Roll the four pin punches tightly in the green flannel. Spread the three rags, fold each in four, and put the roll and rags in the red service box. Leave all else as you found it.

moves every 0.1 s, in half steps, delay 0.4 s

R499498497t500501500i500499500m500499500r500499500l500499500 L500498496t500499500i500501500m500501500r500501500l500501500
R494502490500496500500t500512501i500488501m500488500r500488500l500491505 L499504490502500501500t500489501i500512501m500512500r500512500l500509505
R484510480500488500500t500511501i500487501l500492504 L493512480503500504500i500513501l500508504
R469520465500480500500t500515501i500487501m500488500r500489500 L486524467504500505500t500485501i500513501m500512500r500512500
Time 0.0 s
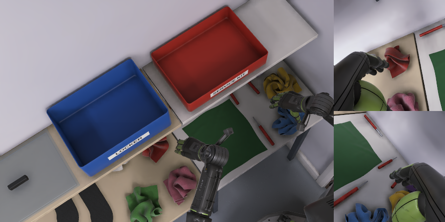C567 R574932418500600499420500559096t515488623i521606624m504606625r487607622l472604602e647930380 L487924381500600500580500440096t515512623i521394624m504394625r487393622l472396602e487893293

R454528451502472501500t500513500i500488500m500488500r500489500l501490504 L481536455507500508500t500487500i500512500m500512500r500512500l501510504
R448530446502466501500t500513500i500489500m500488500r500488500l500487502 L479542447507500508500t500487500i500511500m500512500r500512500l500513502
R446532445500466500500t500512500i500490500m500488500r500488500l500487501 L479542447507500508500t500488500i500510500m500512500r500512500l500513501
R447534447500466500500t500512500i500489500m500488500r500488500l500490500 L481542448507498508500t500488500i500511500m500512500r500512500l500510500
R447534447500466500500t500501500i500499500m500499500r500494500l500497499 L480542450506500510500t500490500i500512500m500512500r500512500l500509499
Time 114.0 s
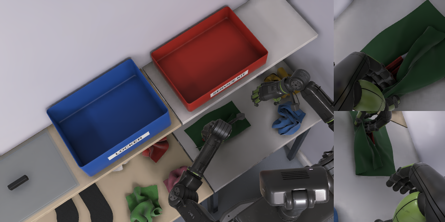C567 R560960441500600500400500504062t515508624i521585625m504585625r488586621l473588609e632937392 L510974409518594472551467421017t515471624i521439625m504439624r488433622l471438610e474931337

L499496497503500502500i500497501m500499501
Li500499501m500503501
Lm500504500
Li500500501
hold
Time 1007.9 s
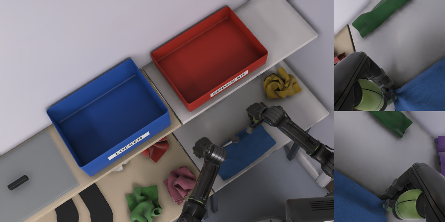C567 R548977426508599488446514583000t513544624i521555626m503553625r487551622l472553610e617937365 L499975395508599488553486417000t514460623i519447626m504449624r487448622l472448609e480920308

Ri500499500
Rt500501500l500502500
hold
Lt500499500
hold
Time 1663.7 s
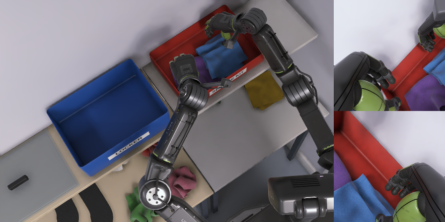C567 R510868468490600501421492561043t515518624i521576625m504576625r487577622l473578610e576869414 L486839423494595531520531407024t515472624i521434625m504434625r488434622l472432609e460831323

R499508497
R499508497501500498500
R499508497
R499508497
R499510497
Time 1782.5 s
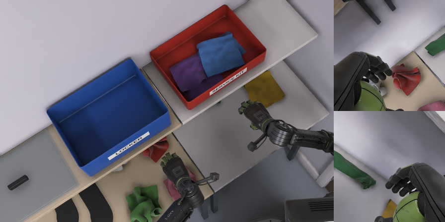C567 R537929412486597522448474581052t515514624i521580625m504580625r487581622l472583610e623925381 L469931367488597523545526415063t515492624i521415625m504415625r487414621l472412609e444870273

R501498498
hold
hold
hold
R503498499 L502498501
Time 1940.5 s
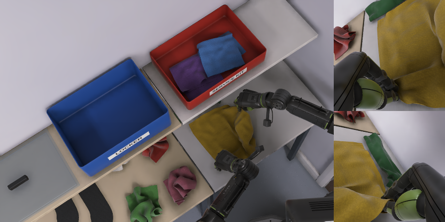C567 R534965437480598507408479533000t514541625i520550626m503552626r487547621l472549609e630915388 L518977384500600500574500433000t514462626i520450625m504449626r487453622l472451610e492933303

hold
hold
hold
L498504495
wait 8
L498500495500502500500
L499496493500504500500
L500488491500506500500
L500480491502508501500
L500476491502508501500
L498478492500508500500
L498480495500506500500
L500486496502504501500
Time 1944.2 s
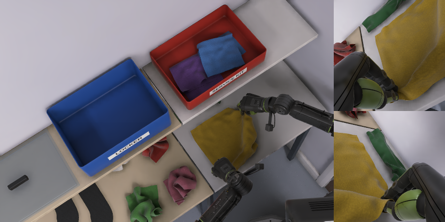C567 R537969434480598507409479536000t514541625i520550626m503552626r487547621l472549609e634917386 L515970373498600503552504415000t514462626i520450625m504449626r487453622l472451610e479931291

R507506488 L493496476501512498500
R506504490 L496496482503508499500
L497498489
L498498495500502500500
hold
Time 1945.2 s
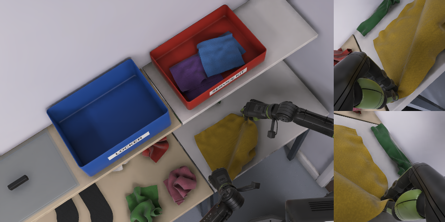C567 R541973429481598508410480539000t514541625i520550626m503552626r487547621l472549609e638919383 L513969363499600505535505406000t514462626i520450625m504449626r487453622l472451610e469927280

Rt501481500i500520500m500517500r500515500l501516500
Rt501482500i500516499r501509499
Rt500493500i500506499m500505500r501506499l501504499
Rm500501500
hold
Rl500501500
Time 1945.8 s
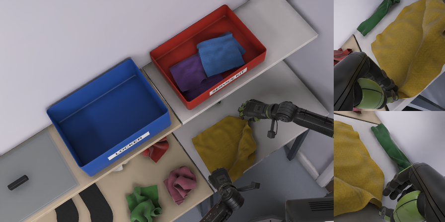C567 R541973429481598508410480539019t515530624i521564626m504565625r487564622l472568610e638919383 L513969363499600505535505406000t514462626i520450625m504449626r487453622l472451610e469927280

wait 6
R497484498499500497500
R490468497498498495500
R476458494499494493500
R465456489500490491500
R456460485501486489500
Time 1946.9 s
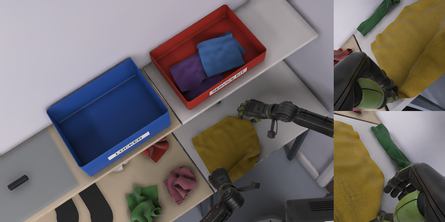C567 R541973429481598508410480539032t515523624i521570625m504570625r488570621l472572609e638919383 L513969363499600505535505406000t514462626i520450625m504449626r487453622l472451610e469927280

R449466481503482490500
R442474477505478491500
R440480476507476492500
R439488475504478493500
R439494475503480495500
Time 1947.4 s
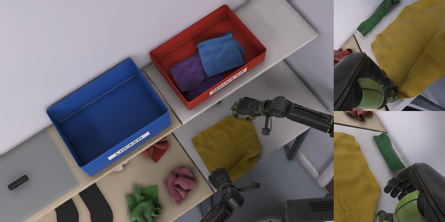C567 R534964428488599507406487532032t515523624i521570625m504570625r488570621l472572609e632916387 L513969363499600505535505406000t514462626i520450625m504449626r487453622l472451610e469927280

R439498475502482497500
R439502475502484497500
R440506476501484498500
R440508476501484498500
R439510477501484498500
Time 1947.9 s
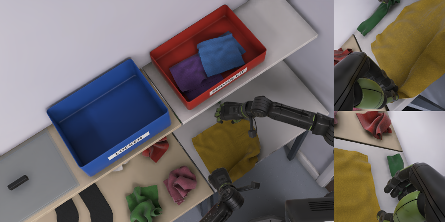C567 R517960421494599509401493512032t515523624i521570625m504570625r488570621l472572609e615914391 L512969363499600505535505406000t514462626i520450625m504449626r487453622l472451610e469927280

R441514478499484497500
R445518479499486497500
R452524480497486498500
R467526486497488498500
R480524491497492498500
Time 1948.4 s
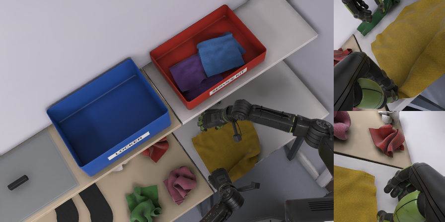C567 R500962415495600509400495496032t515523624i521570625m504570625r488570621l472572609e598913389 L512969363499600505535505406000t514462626i520450625m504449626r487453622l472451610e469927280

R493512496
R501502498
hold
hold
hold
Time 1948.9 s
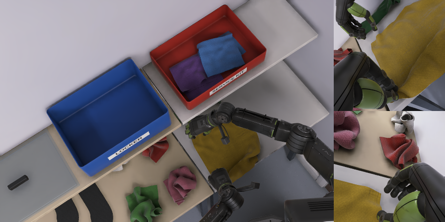C567 R489969411497600505401498484032t515523624i521570625m504570625r488570621l472572609e582911384 L512969363499600505535505406000t514462626i520450625m504449626r487453622l472451610e469927280

hold
hold
R502496501
hold
R503496499
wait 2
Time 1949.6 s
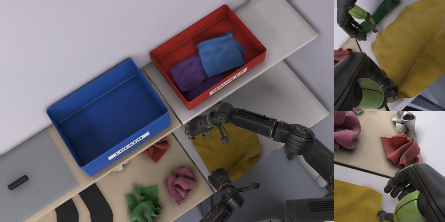C567 R489970411497600505401498484032t515523624i521570625m504570625r488570621l472572609e581911384 L512969363499600505535505406000t514462626i520450625m504449626r487453622l472451610e469927280

R502504497
R500510496498498499500
R498516495
R498518495499500497500
R499522493
R501520494499500497500
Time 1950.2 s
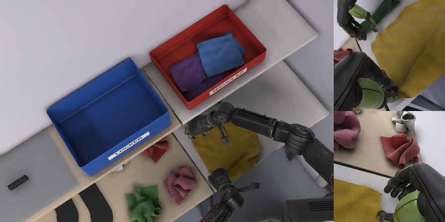C567 R489970411497600505401498484032t515523624i521570625m504570625r488570621l472572609e581912384 L512969363499600505535505406000t514462626i520450625m504449626r487453622l472451610e469927280

R502514497
R501508498
hold
hold
hold
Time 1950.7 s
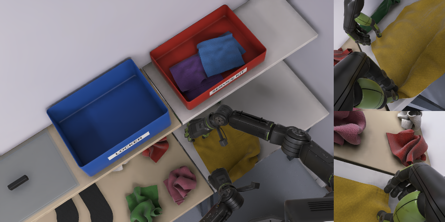C567 R488976410499600504401500484032t515523624i521570625m504570625r488570621l472572609e577912381 L512969363499600505535505406000t514462626i520450625m504449626r487453622l472451610e469927280

R504498497
R504502497
R503504499
R501502498
R501502498
R501502498
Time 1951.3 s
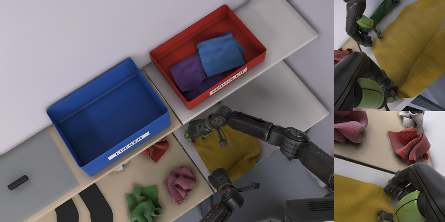C567 R488977410500600504401500484032t515523624i521570625m504570625r488570621l472572609e576912381 L512969363499600505535505406000t514462626i520450625m504449626r487453622l472451610e469927280

R501504498
R504504497
hold
Rt500501500
Ri500501501
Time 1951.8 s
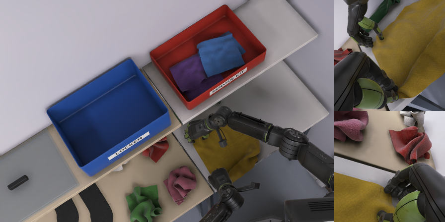C567 R488979410499600504401500484032t515523624i521570625m504570625r488570621l472572609e576912380 L512969363499600505535505406000t514462626i520450625m504449626r487453622l472451610e469927280

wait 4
Rt500505500i500495500m500495500r500496500l500495500
hold
R505506498i500494500m500495500r500496500l500495500
R505506498t500504500i500494500m500495500r500496500l500495500
Rt500504500i500495500m500495500r500496500l500495500
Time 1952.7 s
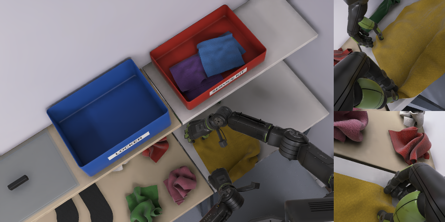C567 R488979410499600504401500484030t515524624i521569625m504570625r488570621l472572609e575912380 L512969363499600505535505406000t514462626i520450625m504449626r487453622l472451610e469927280

Rt500504500i500494500m500495500r500496500l500495500
R505504498t500504500i500494500m500495500r500496500l500495500
Rt500504500i500495500m500495500r500496500l500495500
Rt500504500i500494500m500495500r500496500l500495500
Rt500505500i500494500m500495500r500496500l500495500
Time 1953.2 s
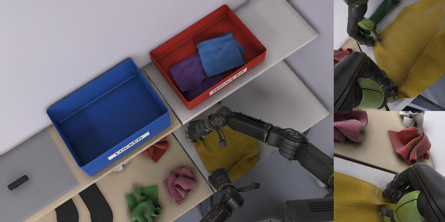C567 R488979410499600504401499484015t515531624i521561625m504562625r488563621l472564609e575912380 L512969362499600505535505406000t514462626i520450625m504449626r487453622l472451610e469927280

Rt500505500i500494500m500495500r500496500l500495500
Rt500505500i500493499m500495500r500496500l500495500
Rt500507499m500494499r500496500l501495500
Rt500502499i500496499m500494499r500496500l501495500
Rt501514496i499491497m500496498r500493500
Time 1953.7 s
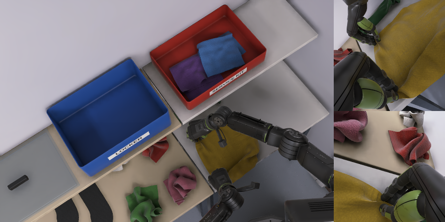C567 R488979410499600504401500484003t515536625i521553626m504554626r488557621l472556609e575912380 L512969363499600505535505406000t514462626i520450625m504449626r487453622l472451610e469927280

R505506498t502525490i498486494m501494496
Rt504534485i498481492m501492495
Rm501491495
hold
R504502497
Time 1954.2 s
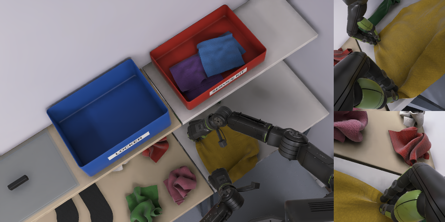C567 R488979410499600504401500484000t515536625i521550626m504551626r487550622l473549609e575912380 L512969362499600505535505406000t514462626i520450625m504449626r487453622l472451610e469927280

hold
hold
R504504497
hold
hold
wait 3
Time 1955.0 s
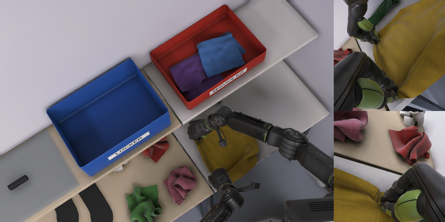C567 R488979410500600504401500484000t514539625i520549625m504550625r488547621l473549609e575912380 L512969363499600505535505406000t514462626i520450625m504449626r487453622l472451610e469927280

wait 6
R506498497
R506490497
R506478497
R507468495501502503500 L503498499
R509466496
R508468498499500502500
R505472498499500502500
R504478497
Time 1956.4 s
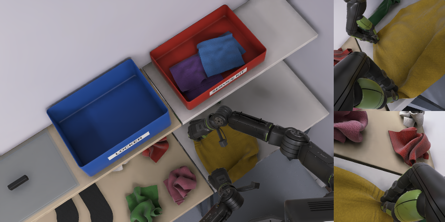C567 R488978410500600504401500484000t514540624i520549625m504550625r488547621l473549609e577912381 L512969363499600505535505406000t514462626i520450625m504449626r487453622l472451610e469927280

hold
hold
hold
R501496498499500502500
R503496499
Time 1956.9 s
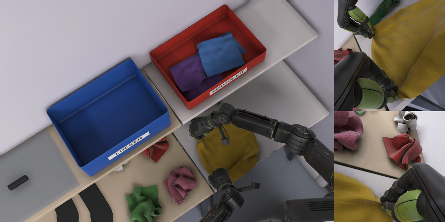C567 R490970410498600504401499485000t514540624i520549625m504550625r488547621l473549609e582912384 L512969363499600505535505406000t514462626i520450625m504449626r487453622l472451610e469927280

R510492503499504502500 L500492500502504501500
R518486505501510503500 L498486499503508502500
R526478510500516504500 L498478499503512502500
R535472515499520506500 L498470499505516503500
R539468520501522507500 L497466498506518501500
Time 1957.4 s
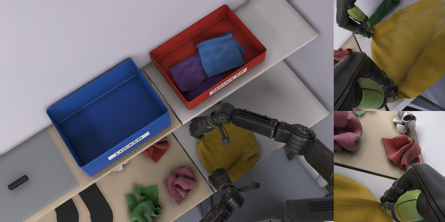C567 R490969410498600503401498485000t514540624i520549625m504550625r488547621l473549609e582912384 L512969363499600505534505406000t514462626i520450625m504449626r487453622l472451610e469927280

R539468517501522507500 L498466499506520501500
R540468515500522509500 L496468500506520501500
R541470514500522509500 L495468502508520502500
R542472512501524507500 L496472503507520499500
R542476507501524507500 L497476505507520499500e476470494
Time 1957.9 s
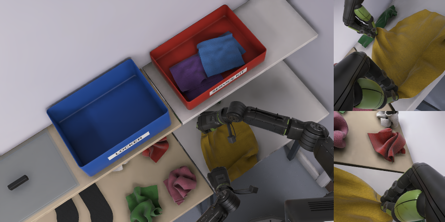C567 R498963414493600504400493502000t514540624i520549625m504550625r488547621l473549609e594915388 L511962363498600510521510403000t514462626i520450625m504449626r487453622l472451610e465923278

R544478504501524507500 L496476507507520499500
R545478502502524508500e552506497 L496478507505520498500
R545480502502524508500 L494478506505522498500
R546480500501524507500 L496478507507522499500
R545478502501524507500 L496478507507520499500
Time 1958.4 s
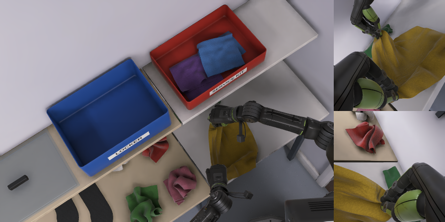C567 R507956417487599506403486522000t514540624i520549625m504550625r488547621l473549609e609917389 L510955364500599516504516401000t514462626i520450625m504449626r487453622l472451610e459916276

R543480501502522508500 L496478507507520499500
R530486500502516505500 L497484505504514500500
R512494500 L500494500
hold
hold
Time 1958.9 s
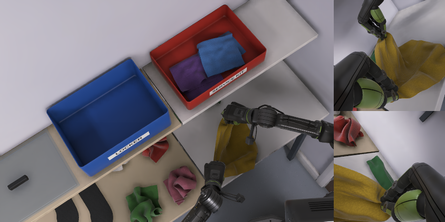C567 R519950418481598511412479543000t514540624i520549625m504550625r488547621l473549609e623920386 L509950367504598522484522404000t514461626i520450625m504449626r487453622l472451610e454909274

hold
hold
hold
R500498496 L504500497
hold
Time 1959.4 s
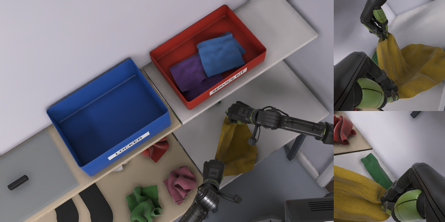C567 R523949419480597513416476549000t514540624i520549625m504550625r488547621l473549609e627921385 L509948367505597523478524405000t514461626i520450625m504449626r487453622l472451610e453907273

hold
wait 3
R518490501503510504500 L496488503503510499500
R536482502503520506500 L493480508505520498500
R543480497505524507500 L492478509506522497500
R544482490505524507500 L495480509506522497500
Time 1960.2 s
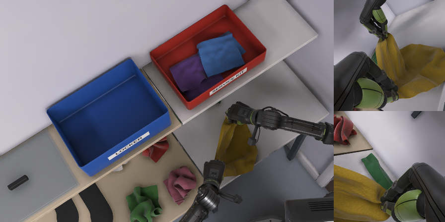C567 R523949419480597513416476549000t514540624i520549625m504550625r488547621l473549609e626921385 L509948367505597523479524405000t514461626i520450625m504449626r487453622l472451610e453907273

R542484482506524506500 L493484512506522497500
R540484479508524507500 L494484515506522497500
R538486478509522508500 L494484515506522497500
R538486478508522507500 L492486514507522495500
R537486475508524507500 L491486516507522495500
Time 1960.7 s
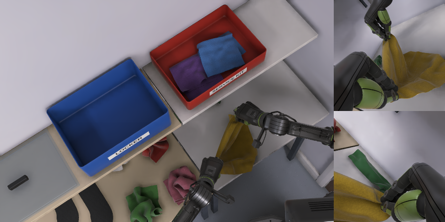C567 R531945418477596519426470561000t514540624i520549625m504550625r488547621l473549609e633923381 L507944370511596526465528411000t514461626i520450625m504449626r487453622l472451610e450900273

R537486475509524505500 L491484516505522496500
R539488476509524505500 L494484515505522496500
R538488478508522507500 L496484516506520497500
R530488480506518506500 L496488511506518497500
R521490487505514503500 L499490506504514497500e506512510
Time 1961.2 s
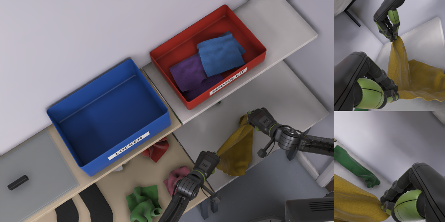C567 R540942414477593530442462572000t514540624i520549625m504550625r488547621l473549609e640929372 L505941374519594529450535421000t514461626i520450625m504449626r487453622l472451610e447891277

R511496492 L499494502e502502505
R504498497502502501500 L500496500e501500503
R501498498
hold
hold
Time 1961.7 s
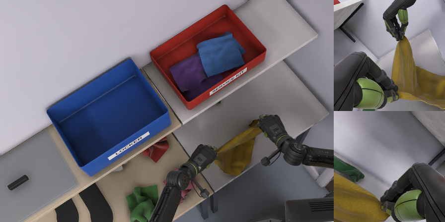C567 R550938408479589541460454579000t515540624i520549625m504550625r488547621l473549609e643933364 L504937378528592529437540433000t514461626i520450625m504449626r487453622l472451610e448894280

hold
B498500500
B489500500
B474500500
B460500500
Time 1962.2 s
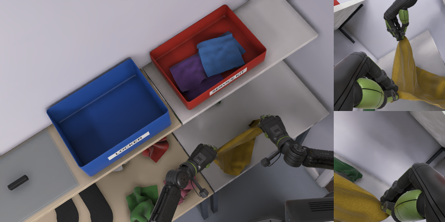C567 R551938408479588542461453579000t515540624i520549625m504550625r488547621l473549609e643933364 L504937379528591529437540434000t514461626i520450625m504449626r487453622l472451610e448894280

B452500500
L505494491502500501500 B453500500
B462500500
B478500500
hold
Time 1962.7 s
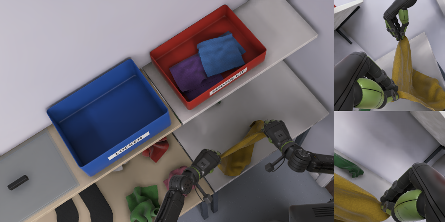C567 R555939401479588542461453579000t514540624i520549625m504550625r488547621l473549609e649933355 L509938371529592528437540434000t514461626i520450625m504449626r487453622l472451610e454893271

hold
hold
hold
hold
hold
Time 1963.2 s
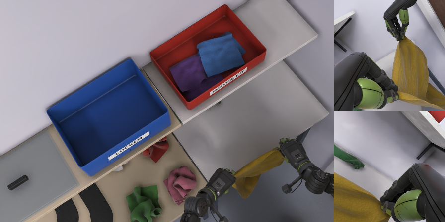C567 R566938384479588543461452579000t514540624i520549625m504550625r488547621l473549609e657933341 L519937355528591530437541434000t514461626i520450625m504449626r487453622l472451610e463894258

hold
hold
hold
hold
hold
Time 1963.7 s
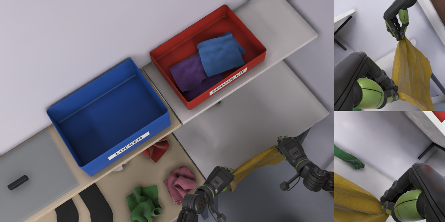C567 R565938386479588542461453579000t514540624i520549625m504550625r488547621l473549609e657933342 L518937356528591529437541434000t514461626i520450625m504449626r487453622l472451610e463894258

hold
hold
hold
hold
hold
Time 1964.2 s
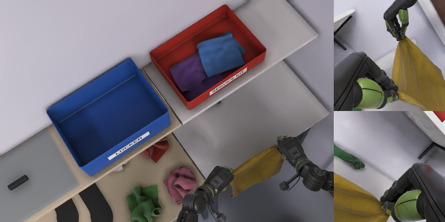C567 R565938386479588542461453579000t514540624i520549625m504550625r488547621l473549609e657933342 L518937357528591529437540434000t514461626i520450625m504449626r487453622l472451610e463894258

hold
hold
hold
hold
hold
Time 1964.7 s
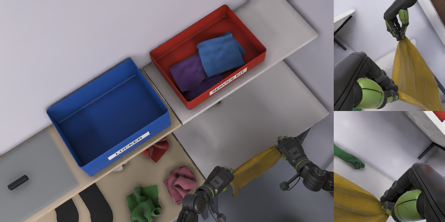C567 R565938386479588542461453579000t514540624i520549625m504550625r488547621l473549609e657933342 L518937357528591529437540434000t514461626i520450625m504449626r487453622l472451610e463894258

hold
hold
hold
hold
hold
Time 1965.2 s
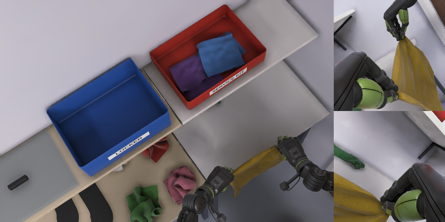C567 R565938386479588542461453579000t514540624i520549625m504550625r488547621l473549609e657933342 L518937357528591529437540434000t514461626i520450625m504449626r487453622l472451610e463894258

hold
hold
hold
hold
hold
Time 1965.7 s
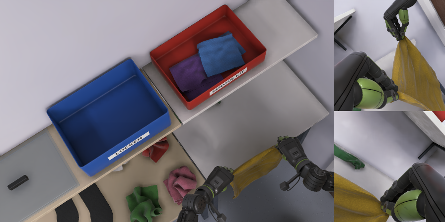C567 R565938386479588542461453579000t514540624i520549625m504550625r488547621l473549609e657933342 L518937357528591529437540434000t514461626i520450625m504449626r487453622l472451610e463894258

hold
hold
hold
hold
hold
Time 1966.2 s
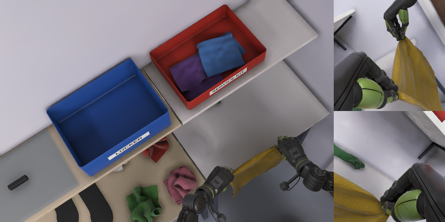C567 R565938386479588542461453579000t514540624i520549625m504550625r488547621l473549609e657933342 L518937357528591529437540434000t514461626i520450625m504449626r487453622l472451610e463894258

hold
hold
hold
hold
hold
